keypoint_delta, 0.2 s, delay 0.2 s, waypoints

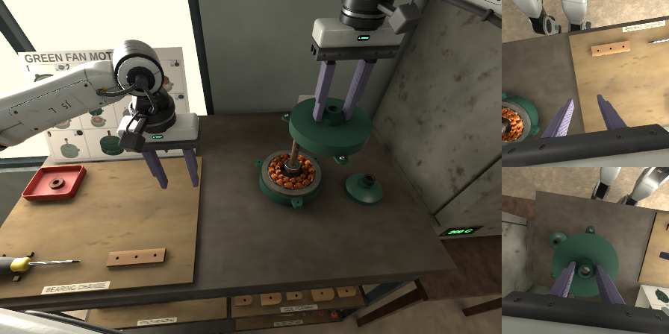R 166 291 401, 0 100 0, -100 0 -8, 49. L -160 420 327, 0 100 0, -100 0 -8, 58. Base. Head 12 49. Camera 532, 0 75 66, 100 0 0

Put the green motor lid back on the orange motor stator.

R444500506472499499527499504 L499500500502500499502500500 B500500500
